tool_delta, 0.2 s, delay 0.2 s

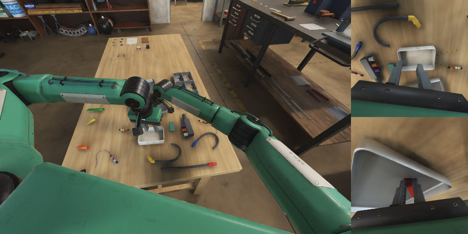R -151 564 521, -47 86 21, -40 1 -91, 16. L -98 468 324, 8 99 8, -98 6 19, 32. Base. Head 14 50. Camera 1314, 0 77 64, 100 0 0

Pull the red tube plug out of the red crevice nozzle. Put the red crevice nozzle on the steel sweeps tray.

R500500500500500500516 L495518499501502492500
